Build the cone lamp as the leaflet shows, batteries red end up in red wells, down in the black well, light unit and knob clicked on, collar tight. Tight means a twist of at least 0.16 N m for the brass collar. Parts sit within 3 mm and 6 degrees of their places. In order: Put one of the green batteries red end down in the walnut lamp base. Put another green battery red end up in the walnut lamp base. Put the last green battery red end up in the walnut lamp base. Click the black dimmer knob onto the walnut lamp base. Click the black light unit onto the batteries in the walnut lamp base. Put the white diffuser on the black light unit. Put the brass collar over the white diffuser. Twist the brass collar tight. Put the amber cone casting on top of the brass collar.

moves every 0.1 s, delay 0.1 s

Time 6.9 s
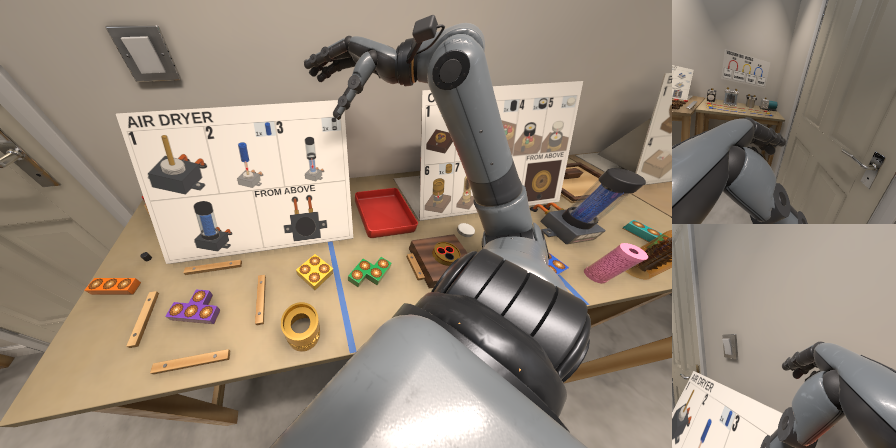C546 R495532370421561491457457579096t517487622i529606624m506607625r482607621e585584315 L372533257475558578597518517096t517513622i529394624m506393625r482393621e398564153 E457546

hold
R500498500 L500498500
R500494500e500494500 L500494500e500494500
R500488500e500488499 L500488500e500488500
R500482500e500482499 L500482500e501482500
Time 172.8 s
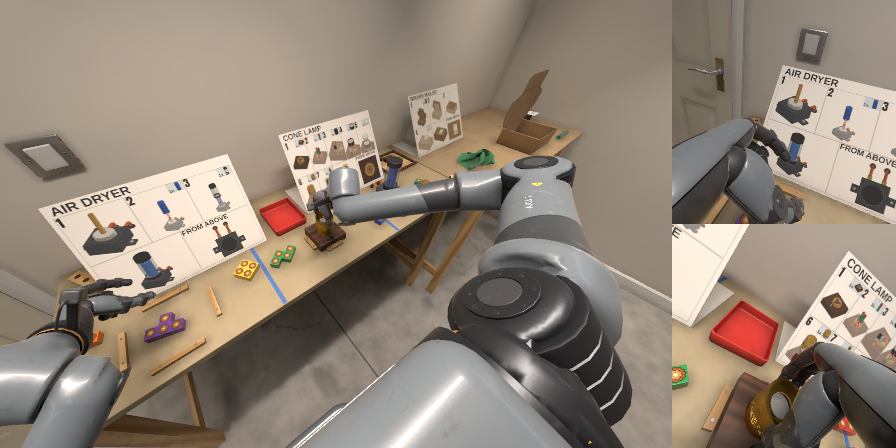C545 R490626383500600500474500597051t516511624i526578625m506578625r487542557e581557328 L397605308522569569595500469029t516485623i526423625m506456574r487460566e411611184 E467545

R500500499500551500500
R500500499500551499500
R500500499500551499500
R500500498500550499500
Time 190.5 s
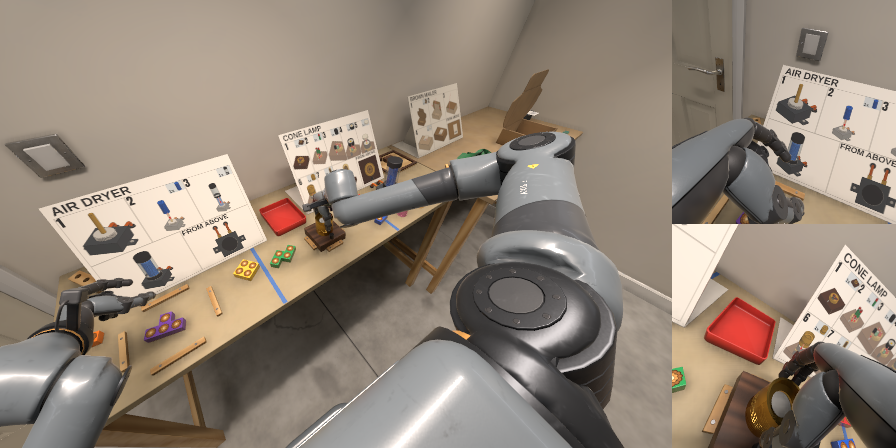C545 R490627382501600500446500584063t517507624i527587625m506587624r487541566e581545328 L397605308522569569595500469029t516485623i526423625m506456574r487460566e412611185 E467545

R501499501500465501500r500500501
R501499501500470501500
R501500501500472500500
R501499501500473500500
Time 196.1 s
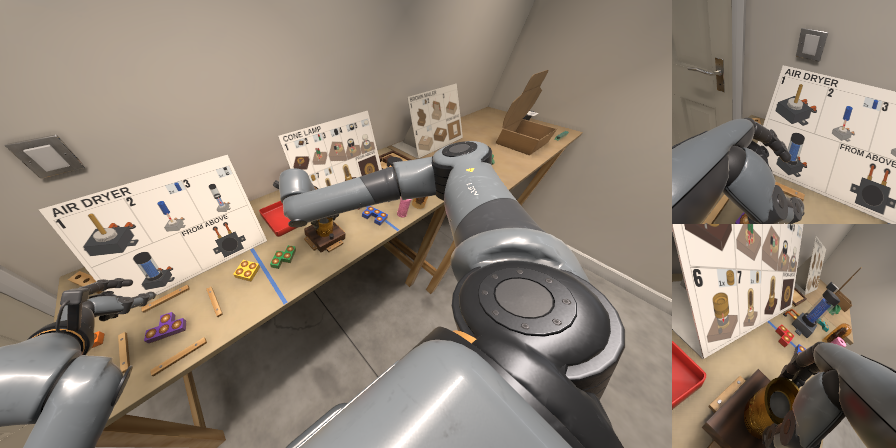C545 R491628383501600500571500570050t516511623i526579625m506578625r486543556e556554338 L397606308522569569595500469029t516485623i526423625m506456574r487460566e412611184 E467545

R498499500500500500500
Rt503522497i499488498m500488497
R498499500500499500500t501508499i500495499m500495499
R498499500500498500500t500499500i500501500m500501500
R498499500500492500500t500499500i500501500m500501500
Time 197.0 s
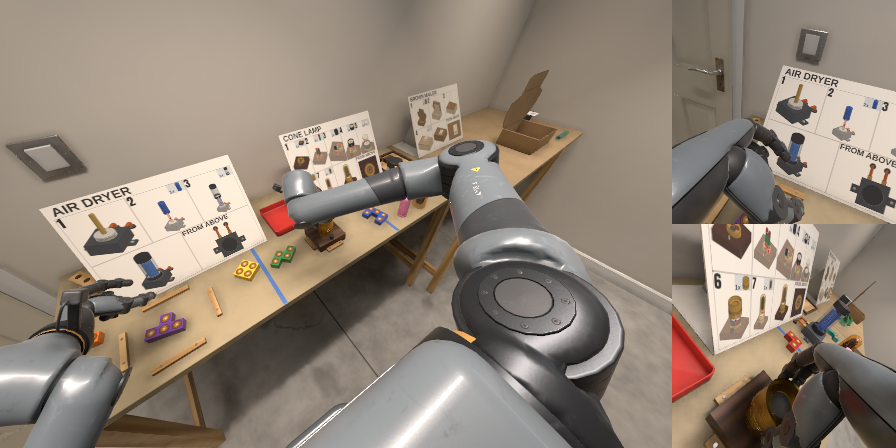C545 R490627383500600500550500586057t516508623i527582625m506582625r486543556e563551337 L397606308522569569595500469029t516485623i526423625m506456574r487460566e412612184 E467545

R501500500500451500500t500499500r500497506
R501500500500447500500m500502500r500498507
R502500500500447500500r500499505
R502500500500447500500r500500504e523484485
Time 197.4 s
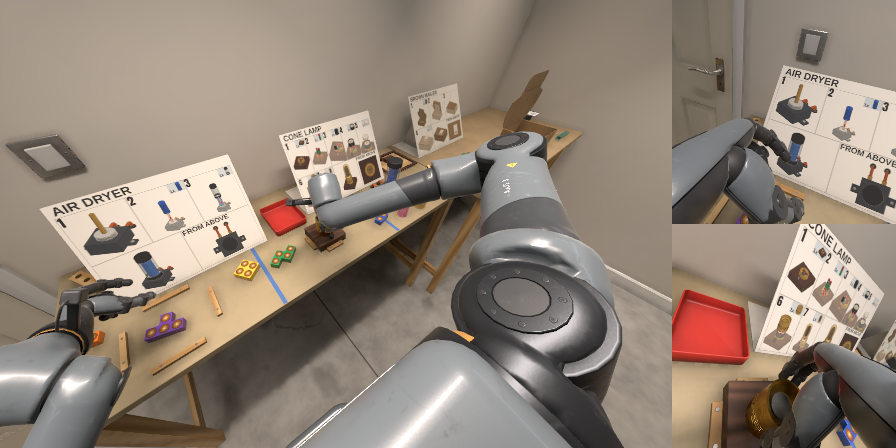C545 R490627383501600500481500598064t516506623i527586625m506587625r487540563e577546330 L397606308522569569595500469029t516485623i526423625m506456574r487460566e412611185 E467545

R501500500500448500500
R500498501500457501500e504483495
R500498502500469501500r500500501
R500499501500474501500
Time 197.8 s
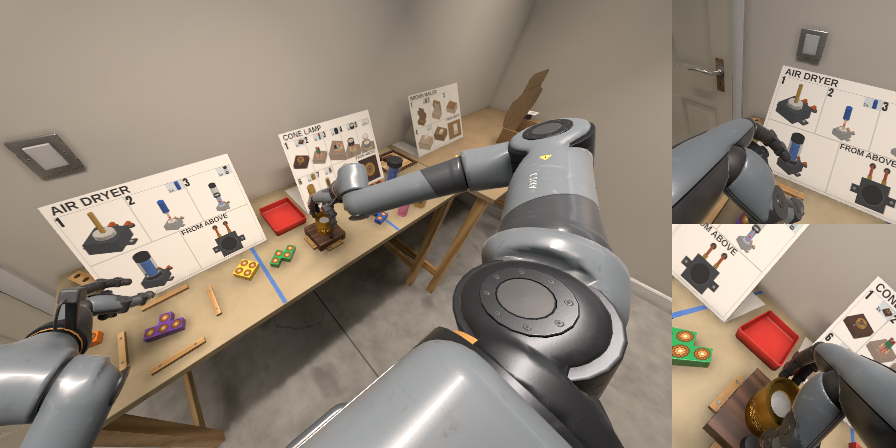C545 R490627382501600500423500564063t516507623i527586625m506587625r487540566e580539327 L397605308522569569595500469029t516485623i526423625m506456574r487460566e411611185 E467545

R500500500500475500500
R500499501500475500500
R500499500500475500500
R500500499500475500500e496514505
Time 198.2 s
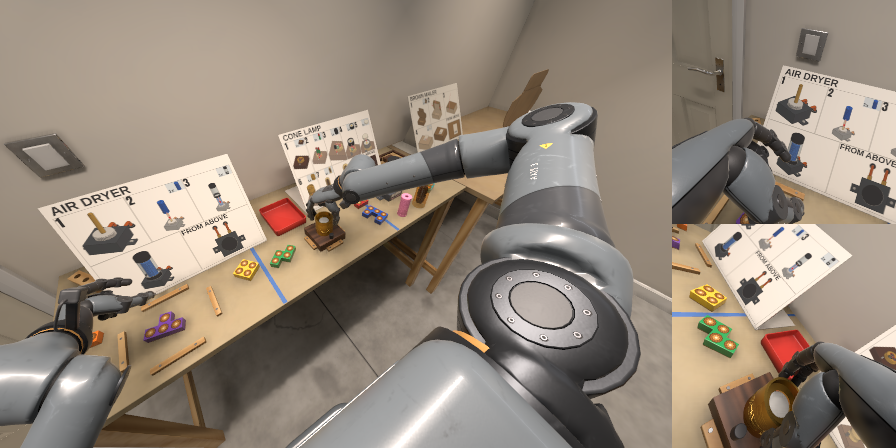C545 R490627383500600501405500532063t516507623i527586625m506587625r487540567e577537329 L397605308522569569595500469029t516485623i526423625m506456574r487460566e412611185 E467545

R500500499499475499500e496522506
R501501499499469499500
R500500499500459500500
R499500499500452500500
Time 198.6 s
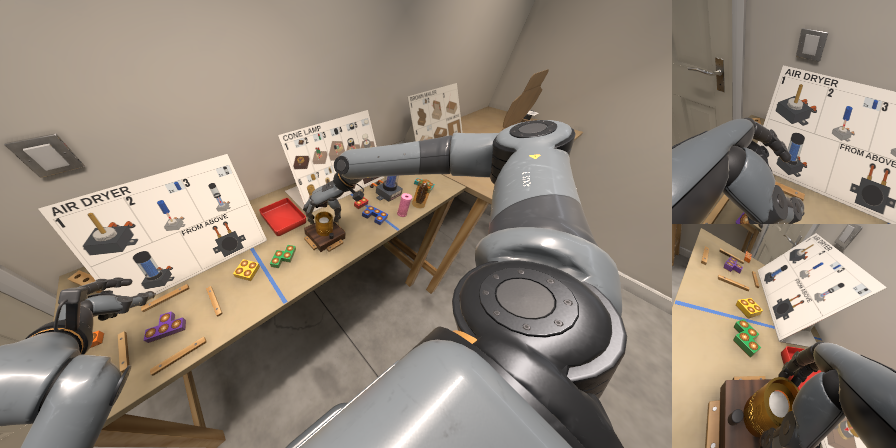C545 R490627383500600500401500489063t516507623i527586625m506587625r487540567e572546333 L397605308522569569595500469029t516485623i526423625m506456574r487460566e411611185 E467545

R499500500500448499500
R500501500500447499500
R500501499500447499500e445514513
R501501499500447499500
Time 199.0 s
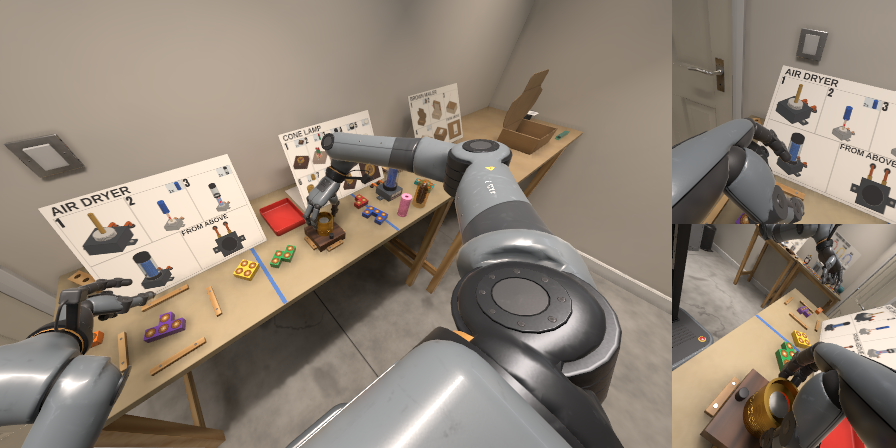C545 R490627382498600500436499423063t516507623i527586625m506587625r487540567e554555339 L397605308522569569595500469029t516485623i526423625m506456574r487460566e412611185 E467545

R500500500501447498500e444504504
R500500500501457498500
R500498501501477498500
hold
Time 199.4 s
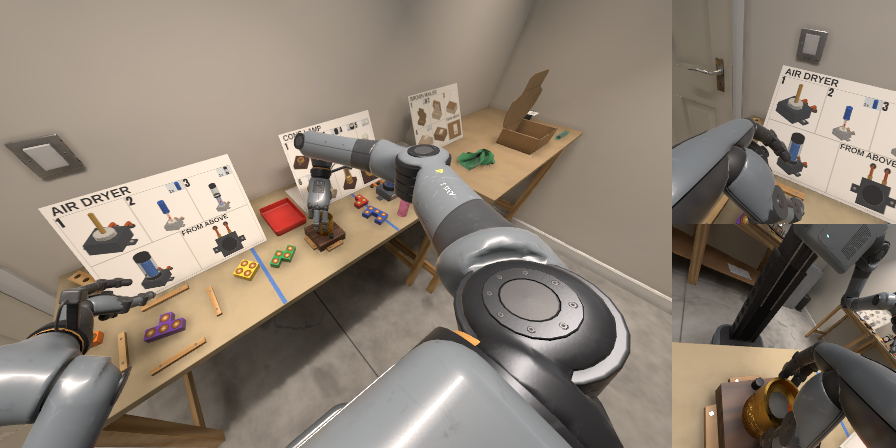C545 R490627382498600499498499400063t516507623i527586625m506587625r487540567e537556340 L397605308522569569595500469029t516485623i526423625m506456574r487460566e412611185 E467545

hold
hold
R500500500
Rt500504501i500499500m500498500
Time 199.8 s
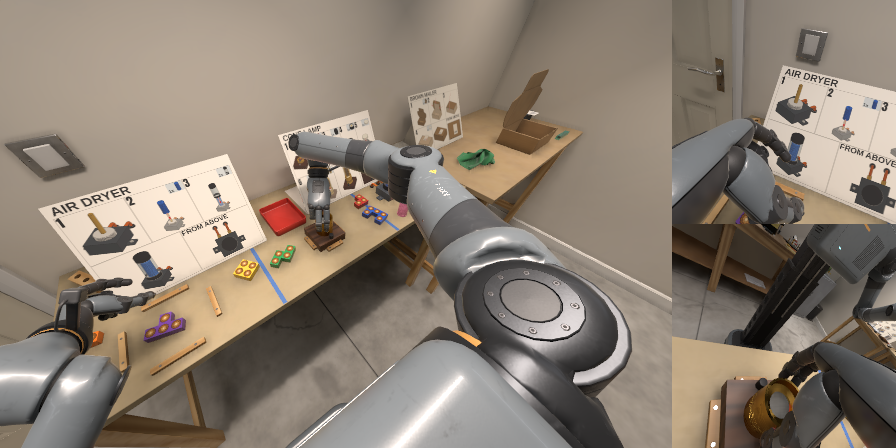C545 R490627383499600499499499400063t516507623i527586625m506587625r487540567e536556340 L397605308522569569595500469029t516485623i526423625m506456574r487460566e411611185 E467545

Rt500506501i500496500m500495500
R501500500500502500500t500506500
R501500500500506500500t500499500i500496500m500495500
R500500499500511500500i500496500m500495500
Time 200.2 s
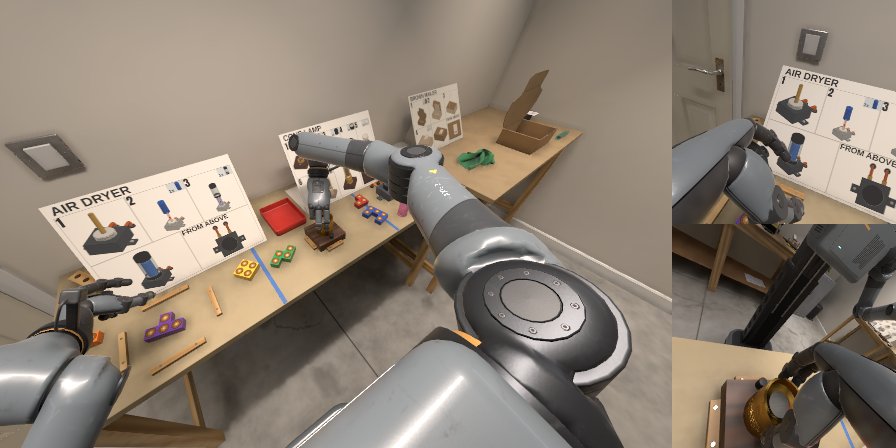C545 R490627383500600500497500400056t516510624i527583625m506583625r487540567e538556340 L397605308522569569595500469029t516485623i526423625m506456574r487460566e412611185 E467545

R500500499500521500500i500495500m500495500
R501500500500531500500i500495500m500494500e528494500
R501499501500538501500i500499500m500499500
R501499502500541501500t501509499i500496499m500496498r500500499
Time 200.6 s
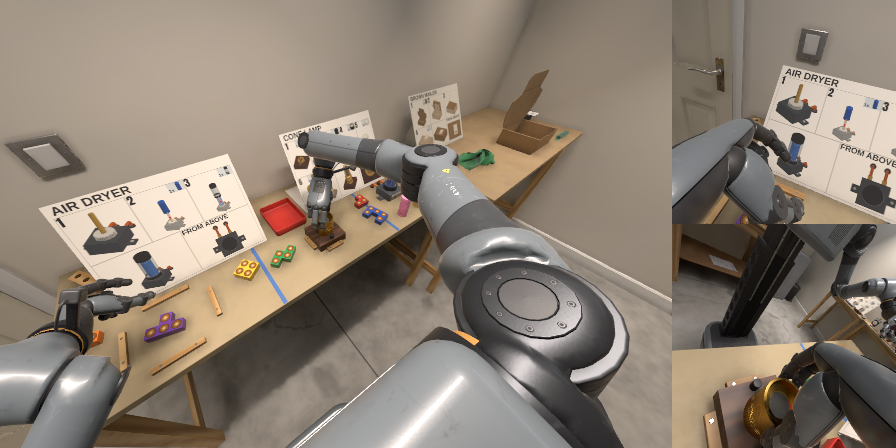C545 R490627382500600500463500407055t516508624i526579625m506578625r487540567e549554340 L397605308522569569595500469029t516485623i526423625m506456574r487460566e412611185 E467545

R501499502500542501500t502520498i499491499m500491497r500500497
R500499501500542501500t502527496i499487498m500486496e540486491
R500498501500542501500i499486498r500500497
R500498501500541501500t502526496i499484497m500484496r500500497
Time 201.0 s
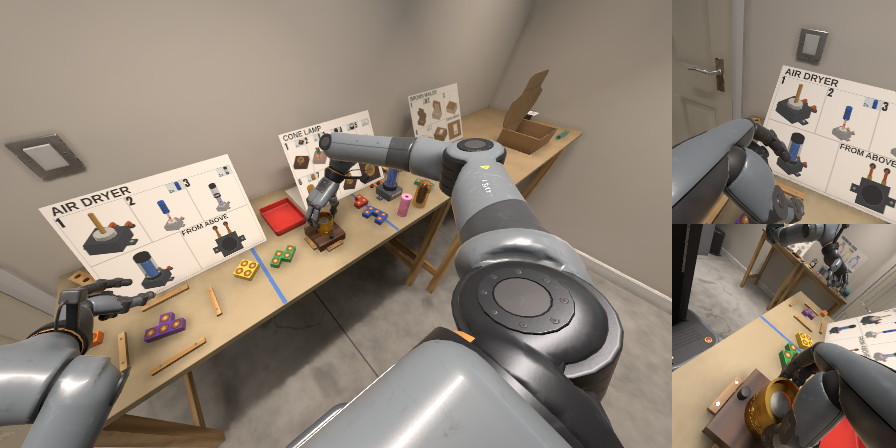C545 R490627382500600500416500446051t517511623i526579625m506578625r487540564e566549336 L397605308522569569595500469029t516485623i526423625m506456574r487460566e412611185 E467545

R500498501500527501500r500500497
R501498501500510501500r500500497
R500498501r500500497
hold
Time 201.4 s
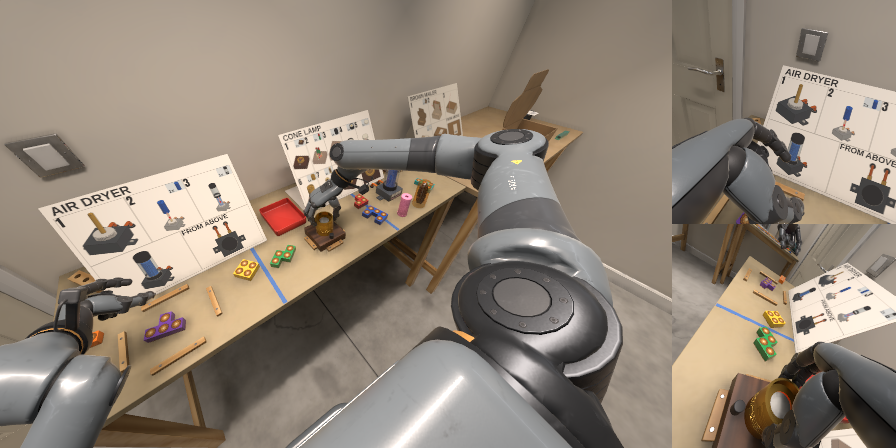C545 R490627382500600500403500475050t516511624i526578624m506578625r487540560e571547333 L397605308522569569595500469029t516485623i526423625m506456574r487460566e412611185 E467545

R500498500501501501500t502527496i499485498r500501498
R500498501501506501500
R501498501500513500500
R501498501500520500500r500501499e510487494
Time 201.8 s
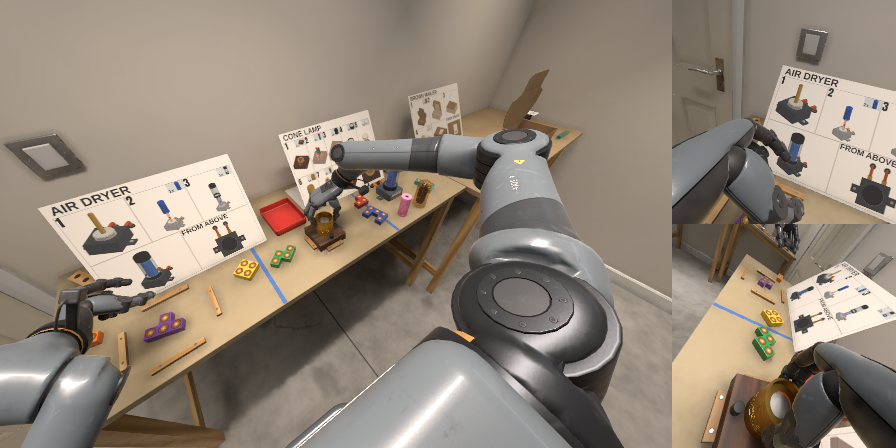C545 R490627382500600500402500481050t517511624i526578625m506578625r487541558e573546332 L397605308522569569595500469029t516485623i526423625m506456574r487460566e412611185 E467545

R501499501500526500500
R501499501500528500500
R501499501501528501500r500501499
R501499501501528501500
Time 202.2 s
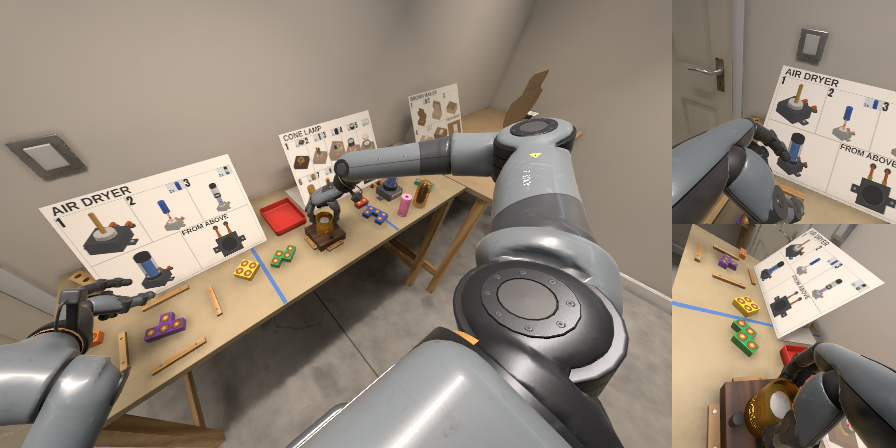C545 R490627383501600500402501518050t517511624i526578625m506578625r487542557e577540329 L397605308522569569595500469029t516485623i526423625m506456574r487460566e412611185 E467545

R501499501500527501500
R501499500500527500500
R501499500500528500500e510509495
R501499499500528501500
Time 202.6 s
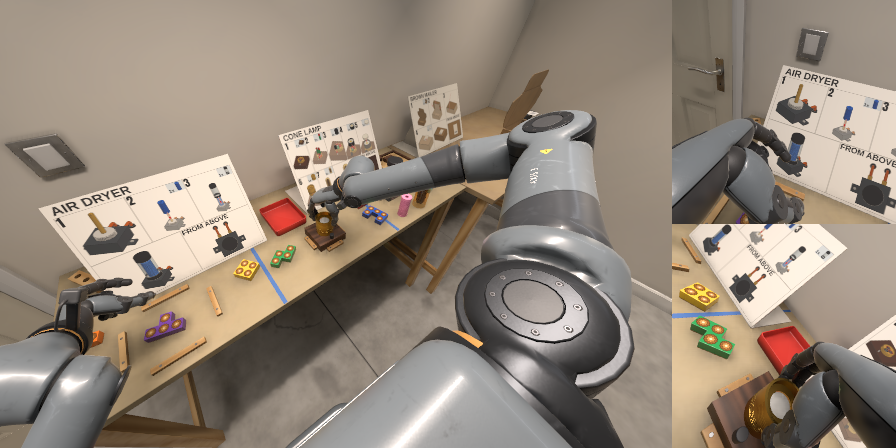C545 R490627382501600500417501555050t517511624i526578625m506578625r486543557e581540327 L397605308522569569595500469029t516485623i526423625m506456574r487460566e412612185 E467545

R501499500501528501500
R500499500501529501500
R500499500501529500500
R500499500500528500500
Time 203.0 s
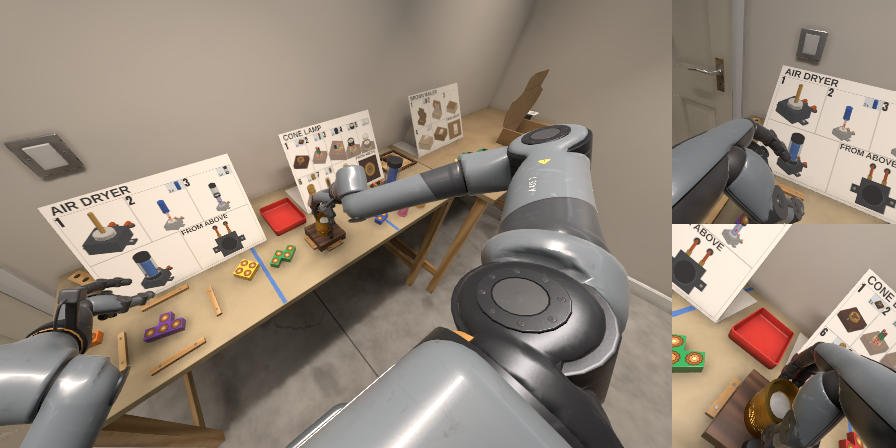C545 R490627383500600500447500585050t516511624i526578625m506578625r486543557e580545328 L397605308522569569595500469029t516485623i526423625m506456574r487460566e412611185 E467545

R500499500500528500500
R500499499500528501500
R500499499500528500500
R500499499500528500500
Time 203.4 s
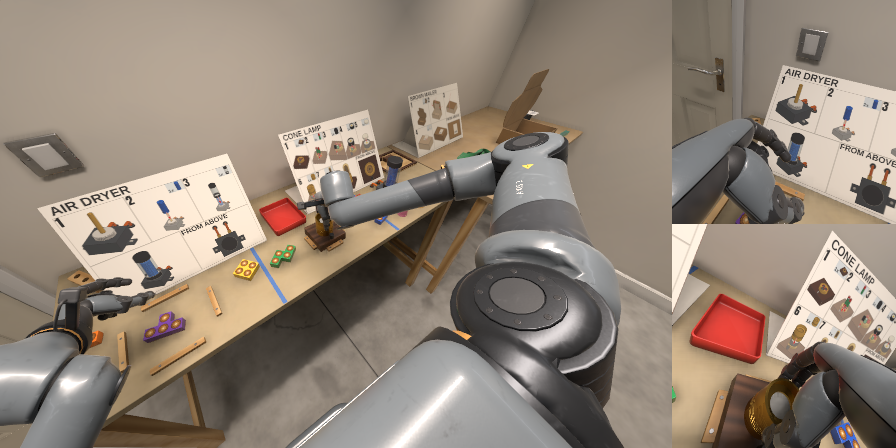C545 R490627383500600500486500599050t516511624i526578625m506578625r486543557e575549331 L397605308522569569595500469029t516485623i526423625m506456574r487460566e412611185 E467545

R500499499501527500500e481504510
R500499499500527500500
R499499499500528500500
R499499498500528500500
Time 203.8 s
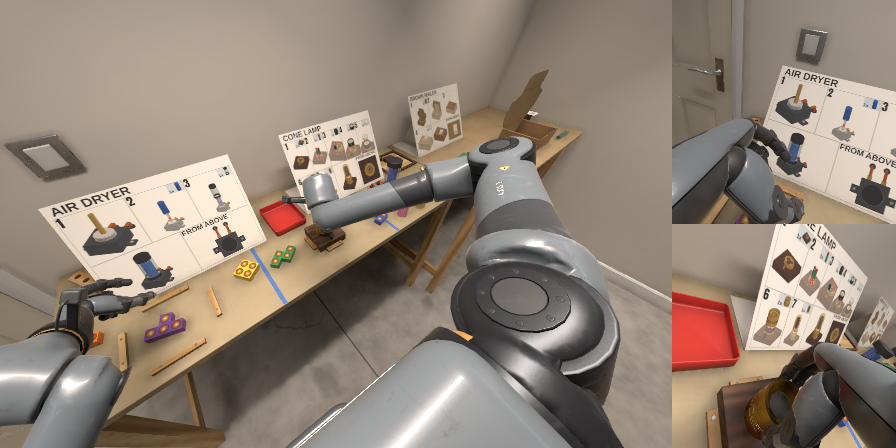C545 R490628383500600500527500596050t516511624i526578625m506578625r486543557e567552335 L397606308522569569595500469029t516485623i526423625m506456574r487460566e412611184 E467545

R499499498500527500500
R499499498500528500500e474504508
R499499498500527499500
R498499498500518499500
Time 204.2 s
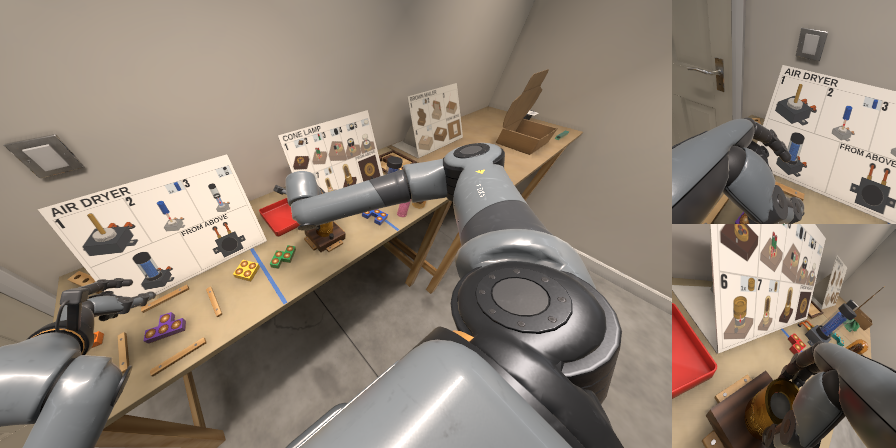C545 R490627383500600501563500577050t516511624i526578625m506578625r486543557e558554338 L397606308522569569595500469029t516485623i526423625m506456574r487460566e412611184 E467545

hold
hold
Rt503523497i499488498m500487497
R499499499499497500500t501510499i500495499m500494499
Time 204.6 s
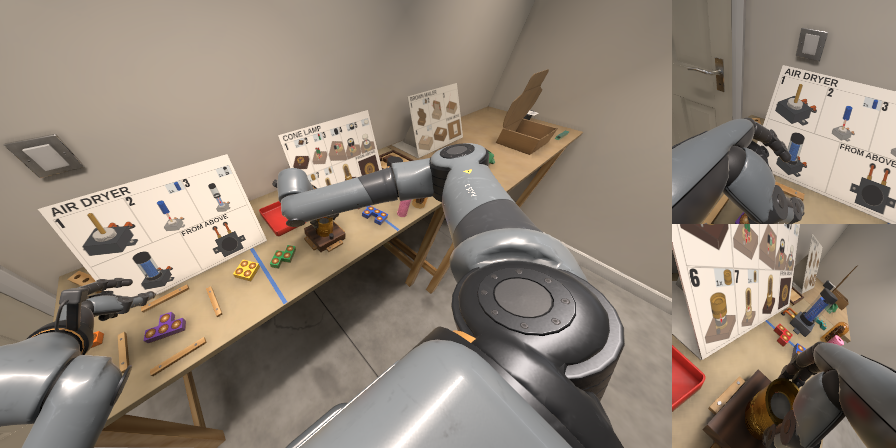C545 R490627383501600501572499570050t515511624i526578625m506578625r486543557e556555338 L397605308522569569595500469029t516485623i526423625m506456574r487460566e411611184 E467545

R499499499499491500500t500499500i500501500m500501500
R499499499500485500500i500501500
R499499499500476500500t499498500i500501500m500501500
R499500500500467500500t500498500i500501500m500501500e525488493
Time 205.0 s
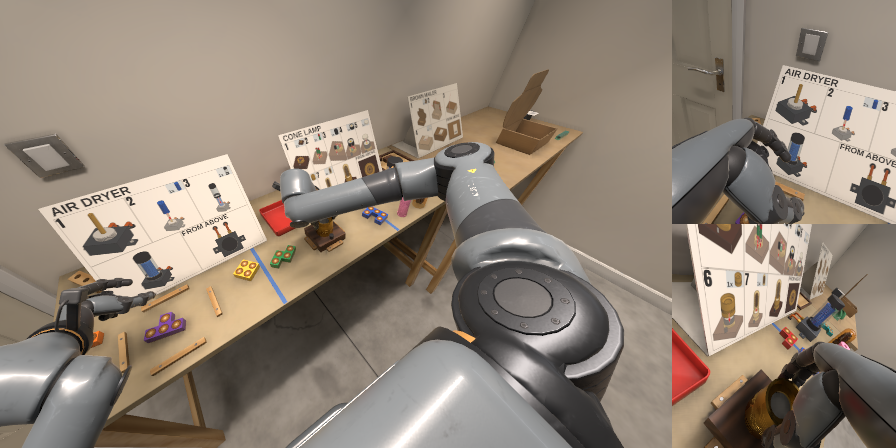C545 R490627383501600500560499580054t515509624i527580625m506580625r486543557e561554337 L397605308522569569595500469029t516485623i526423625m506456574r487460566e412611185 E467545

R500500500500458500500t500496500i500504500m500504500
R500500499500452500500t501496500i501506500m500507499r500499505
R502500499500450500500t501498500
R502500500500449501500t501501500m500503500r500499505e530485483
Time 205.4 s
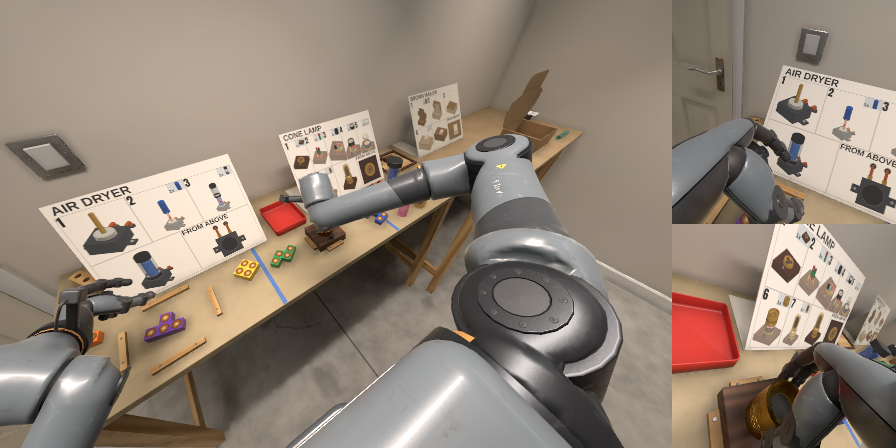C545 R490627383501600500500500600063t516506624i527585625m506585625r487542559e575548332 L397605308522569569595500469029t516485623i526423625m506456574r487460566e412611185 E467545

R501500500500449501500r500499505
R500499500500451501500m500499500r500499505
R501500501500459500500r500499504e505483495
R501499501500468501500
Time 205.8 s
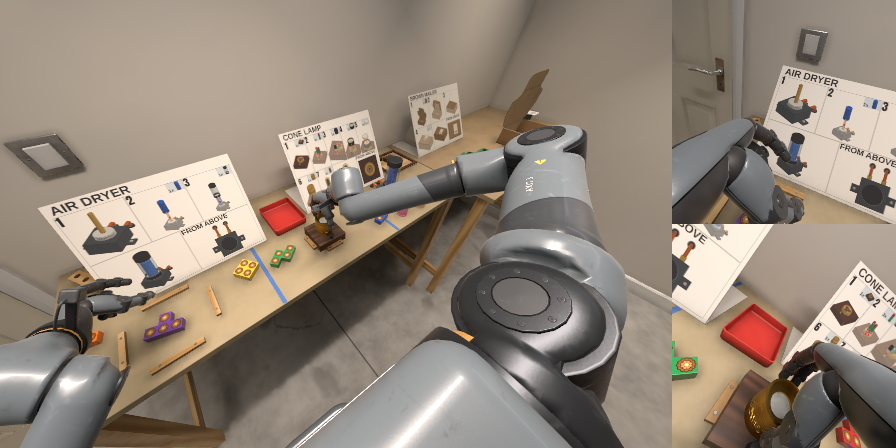C545 R490627382501600501433500574063t516507624i527586625m506587625r487541565e581541327 L397605308522569569595500469029t516485623i526423625m506456574r487460566e411611185 E467545

R500499501499473501500
R500500501500477500500
R499499501500486500500
R500500499500495500500
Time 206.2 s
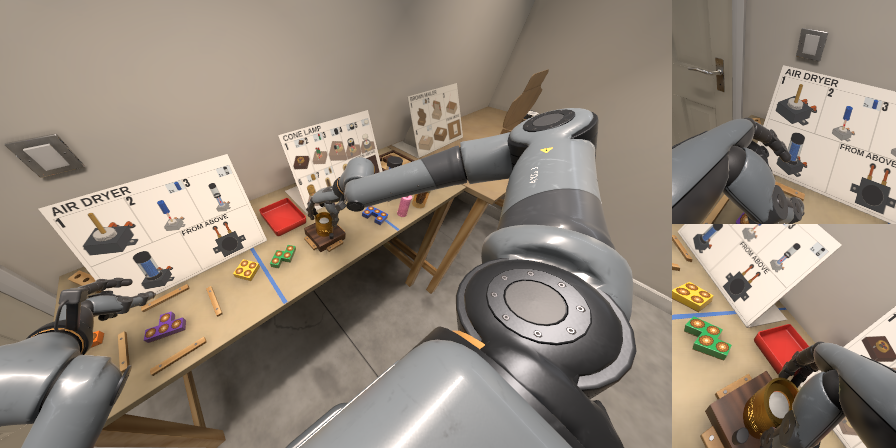C545 R490627383500600501411499545063t516507624i527586625m506586625r487540566e578537328 L397605308522569569595500469029t516485623i526423625m506456574r487460566e412611185 E467545

hold
R501500500
Rt500503500i500497500m500497500
R500500500500501500500t500505500i500496500m500495500
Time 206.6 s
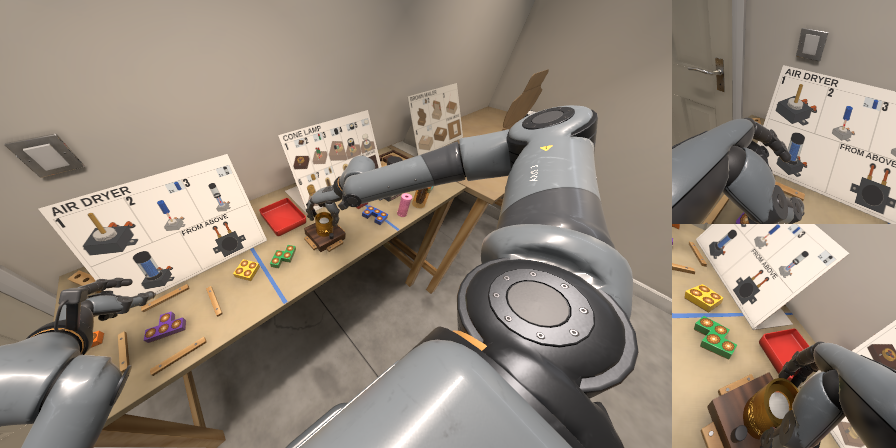C545 R490627383500600501410499543063t516507624i527586625m506586625r487540566e578537328 L397605308522569569595500469029t516485623i526423625m506456574r487460566e412611185 E467545

R500500500500503500500i500496500m500495500
R500500500500507500500t501500500i500495500m500495500
R500500500500512500500t501499500i500495500m500495500
R500500499500520500500i500495500m500495500
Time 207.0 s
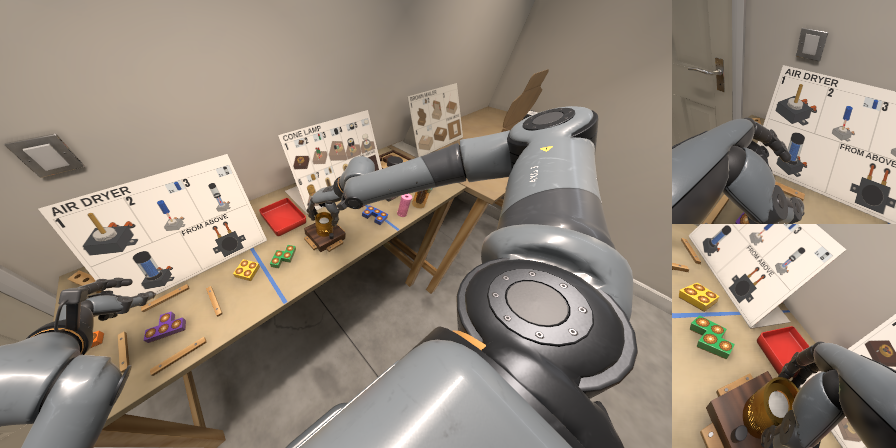C545 R490627383500600501413500550055t516509624i527581625m506580625r487540566e579538328 L397605308522569569595500469029t516485623i526423625m506456574r487460566e412611185 E467545

R500500500500527500500i500501500m500495500
R501500500500530500500t500507500i500497500m500497499
R501500500500530501500t501518499i499493499m500493498r500500497
R500500499500530501500t502528496i499487498m500489496
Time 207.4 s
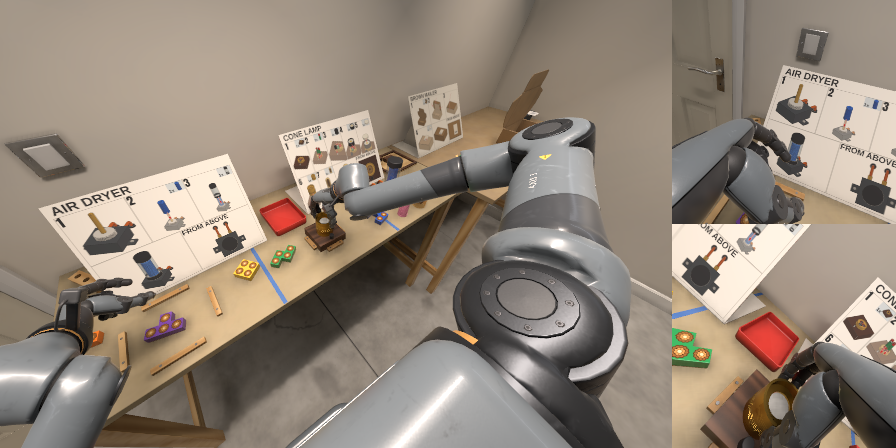C545 R490627383500600500439500579054t517509624i527580625m506579625r487540566e581542328 L397605308522569569595500469029t516485623i526423625m506456574r487460566e412611185 E467545

R499500500500531500500t503527496m500487497r500500497e488505508
R499500500500531500500t504528495i499486498m500485496r500500497
R500500500500531500500r500500497
R500500500500531500500t506528495
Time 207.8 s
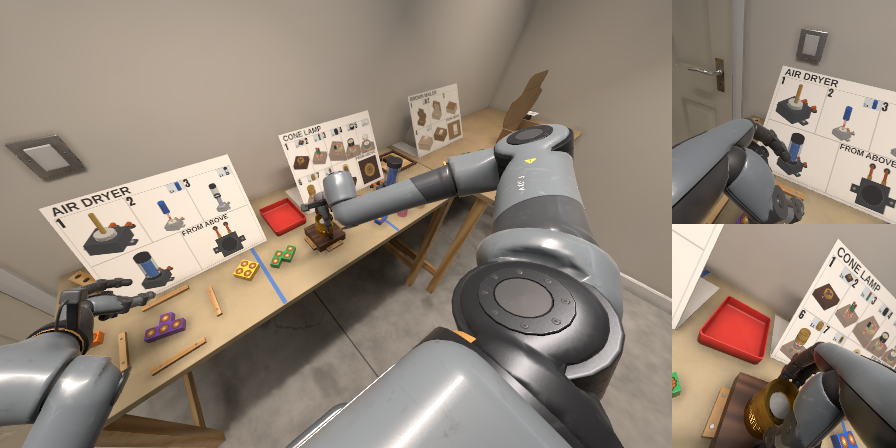C545 R490627383500600501479499598051t513511623i526578625m506579624r487540562e575545331 L397606308522569569595500469029t516485623i526423625m506456574r487460566e412611185 E467545

R500500500500529500500t507528495r500500497
R499500500500522500500
R500500500499516500500t511527496r500501497
R501500499500494500500t513528496
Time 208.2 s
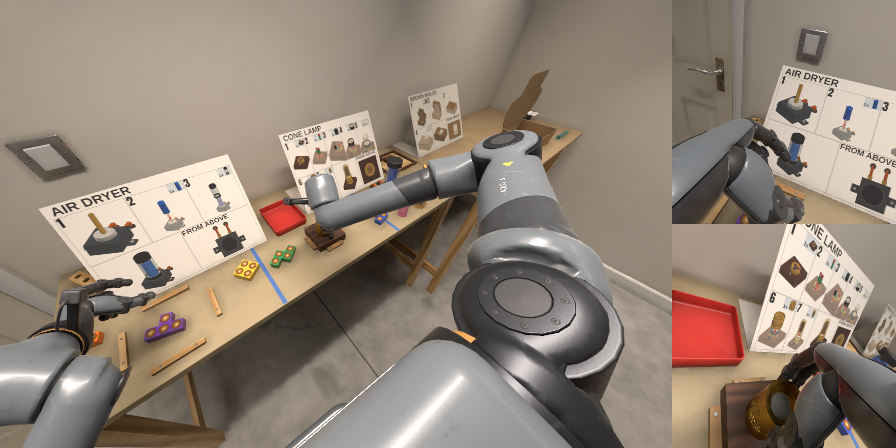C545 R490627383500600501514499599050t510511623i526578625m506579624r487540559e570548334 L397606308522569569595500469029t516485623i526423625m506456574r487460566e412611185 E467545

hold
Rt512528495r500501499
R500500500
hold
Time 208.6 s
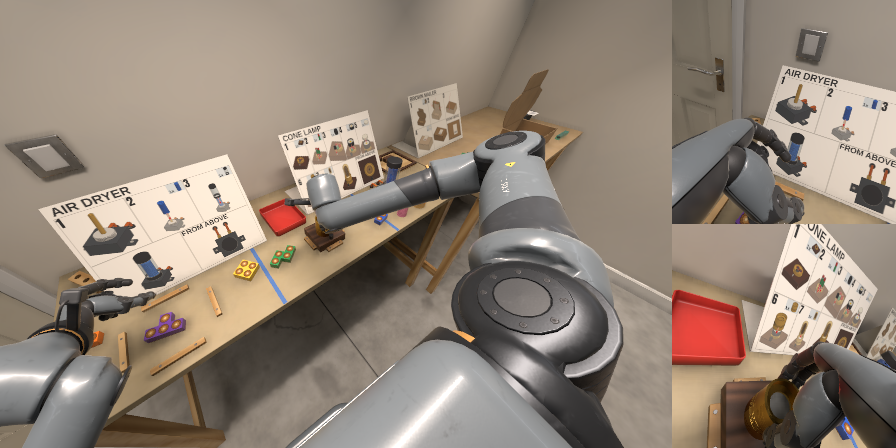C545 R490627383500600501505499600050t515511623i526578625m506578624r487542557e572548333 L397605308522569569595500469029t516485623i526423625m506456574r487460566e411611185 E467545

R500500500500503500500
R500500500500505500500
R500500500500508500500
R500500500500509500500
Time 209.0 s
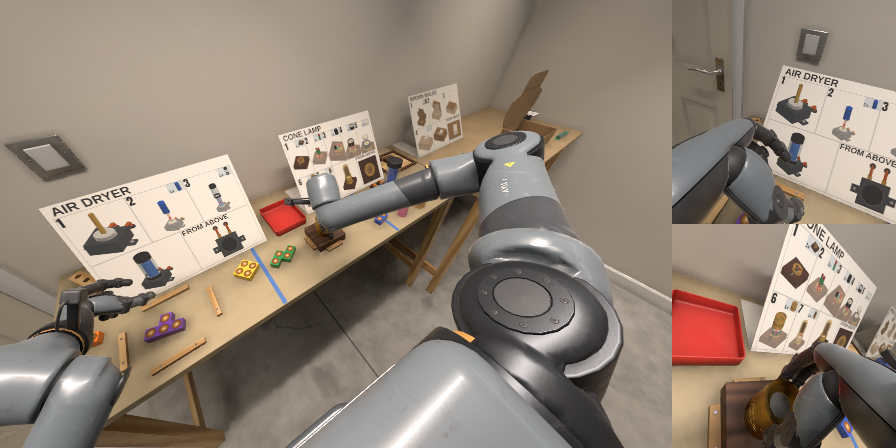C545 R490627383500600501509499600050t515511623i526578625m506578624r487542557e571548333 L397606308522569569595500469029t516485623i526423625m506456574r487460566e412611185 E467545

R500500499500508500500
R500500500500498500500t512528496r500501499
hold
hold
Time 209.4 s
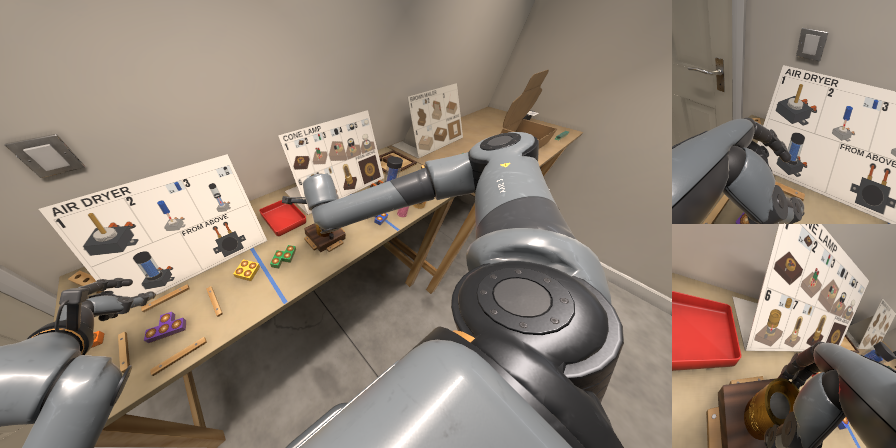C545 R490627383500600501510499599050t516511623i526578625m506577624r486543556e571548333 L397605308522569569595500469029t516485623i526423625m506456574r487460566e412611185 E467545

hold
hold
hold
Re501513500
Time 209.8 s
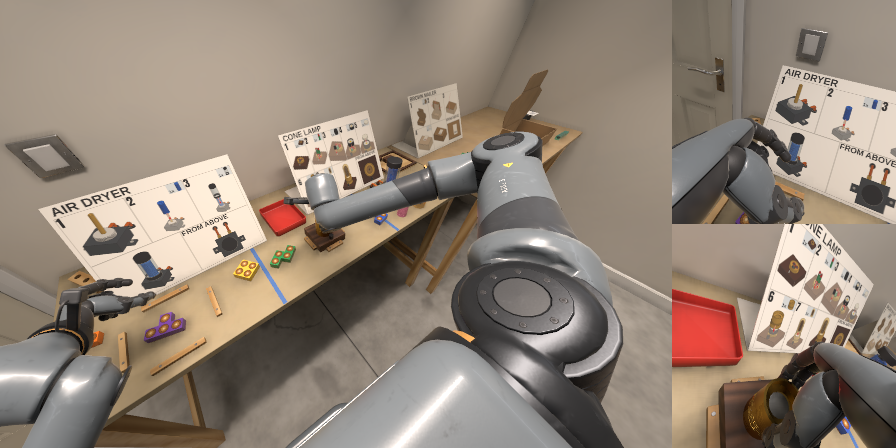C545 R490627383500600500510500600051t516511624i526578625m506577624r486543556e571548333 L397605308522569569595500469029t516485623i526423625m506456574r487460566e412611185 E467545

Re505524497
Re506526496
Re503528496
R498500499e502530495
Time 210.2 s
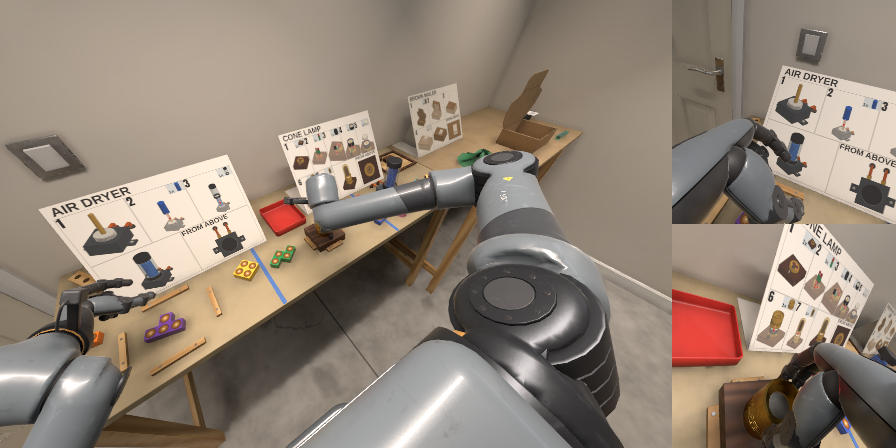C545 R490627383500600500510500600051t516511624i526578625m506577624r486543556e574558332 L397605308522569569595500469029t516485623i526423625m506456574r487460566e411611185 E467545

R498501499e503531493
Re501533492
Re498535491
Re497537489
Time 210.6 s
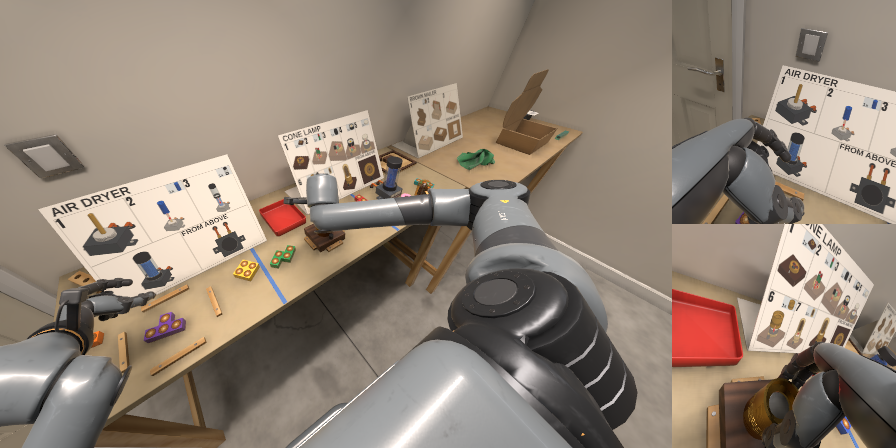C545 R490627383500600501510499600050t516511624i526578625m506577624r486543556e574572328 L397605308522569569595500469029t516485623i526423625m506456574r487460566e411611185 E467545

R499501499e494537488
Re492538486
R499502499e489538485
Re486539483
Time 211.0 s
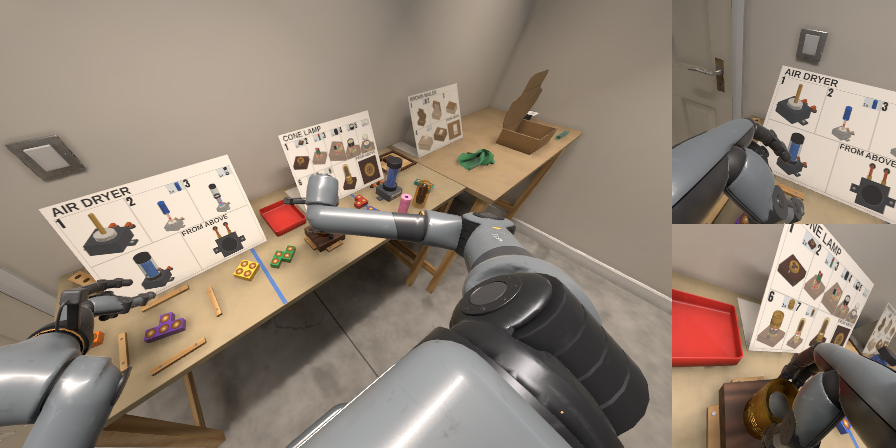C545 R490627383499600501510499600050t516511624i526579625m506577624r486543556e572587323 L397606308522569569595500469029t516485623i526423625m506456574r487460566e412611185 E467545

Rt507520498i499490499m500491498e484535484
R499502498t502506500i500497500m500497500
R499502498500502499500t500499500i500501500m500501500
Rt500498500i500501500m500501500
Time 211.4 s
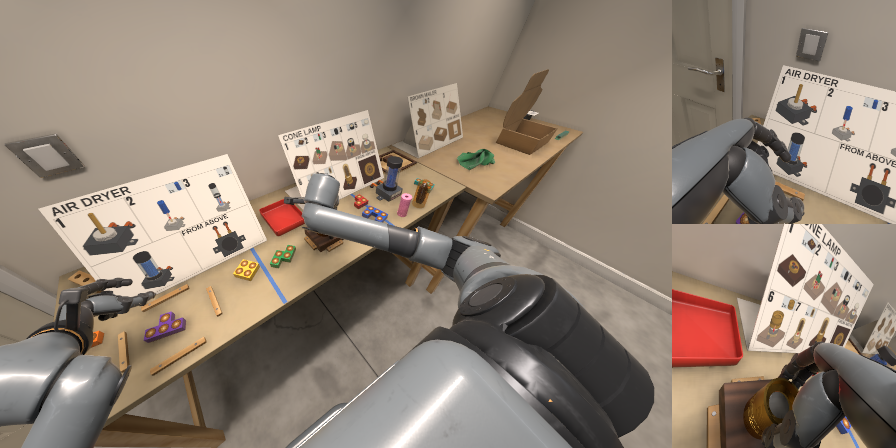C545 R490626383500600501511499599053t516510624i527580625m506579625r486543556e569595318 L397605308522569569595500469029t516485623i526423625m506456574r487460566e412611185 E467545

Rt500498500i500501500m500501500
Rt500497500i500502500m500501500
Rt500495500i501505500m500506500r500499502
Rt501491500i501512500m500513500r500498506
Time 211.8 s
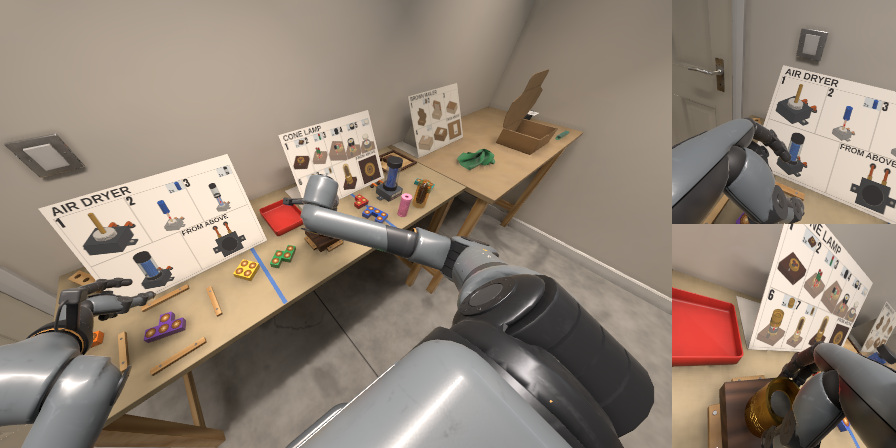C545 R490627383500600501512499599059t516507624i527583625m506582625r486543556e568595318 L397605308522569569595500469029t516485623i526423625m506456574r487460566e412611185 E467545

Rt501494500i501510500m500513500r500497507
Ri501506500m500507500r500498507
Rr500499505
R500499501i500499500m500499500
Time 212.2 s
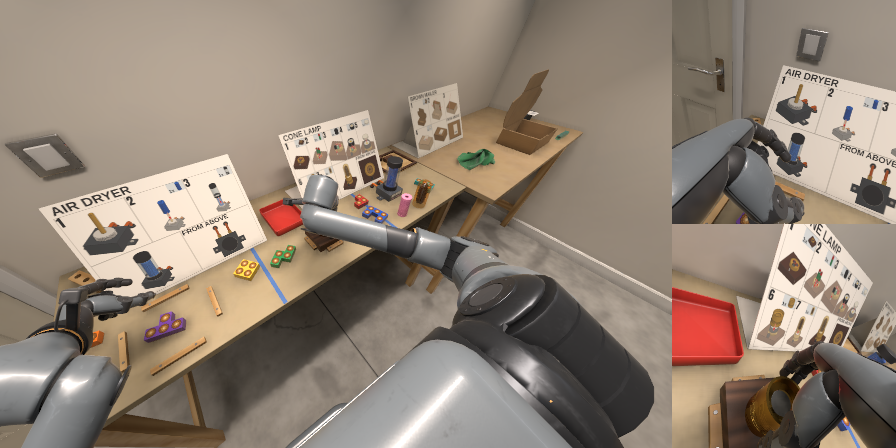C545 R490627383500600501512499599075t517501624i528593625m506593625r487540565e568595318 L397605308522569569595500469029t516485623i526423625m506456574r487460566e412611185 E467545

R500496500
R500488500r500500501
R503479501500500502500
R510471505501502507500
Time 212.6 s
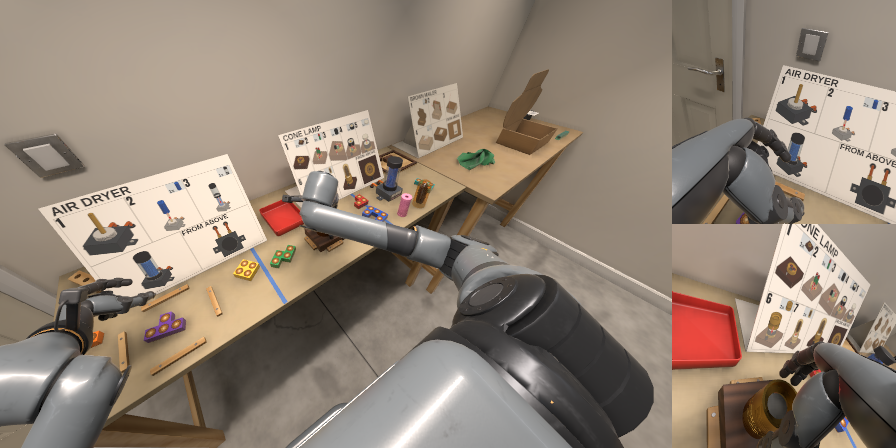C545 R490622383499600501512499599075t517501624i528592625m506593625r487540566e569594319 L397605308522569569595500469029t516485623i526423625m506456574r487460566e412611185 E467545

R517469508502505511500
R521475511503506514500
R524483513504507516500
R524489513504507517500
